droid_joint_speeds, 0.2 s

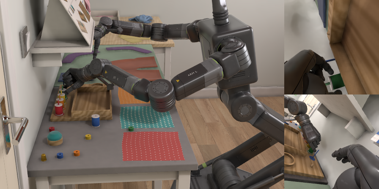R joints 79 54 -55 72 132 -57 -63, 641 -259 909, 27 50 -82, 39 72 57, 96, tips 15 -12 123, 21 106 124, 4 106 125, -13 107 122, -28 104 102. L joints 79 18 -63 73 46 -42 -47, 748 27 831, 79 14 -59, -17 99 0, 23, tips 15 -21 124, 15 -73 125, 7 -44 70, -10 -41 61, -22 -40 55. Torso joints 156. Base. Camera 580 1683 1478, -9 -92 -38, -99 10 0

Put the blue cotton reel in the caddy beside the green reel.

[0.00, 0.00, 0.00, 0.00, 0.00, 0.00, 0.00, 0.00, 0.000, 0.000, 0.000, 0.000, 0.000, 0.000, 0.000, 0.000, 0.000, 0.000, 0.000, 0.000, 0.000, 0.000, 0.000, 0.00, 0.00, 0.00, 0.00, 0.00, 0.00, 0.00, 0.76, 0.000, 0.000, 0.000, 0.000, 0.000, 0.000, 0.000, 0.000, 0.005, 0.000, -0.003, 0.011, 0.001, -0.003, 0.005, 0.000, 0.000, 0.000, 0.00]
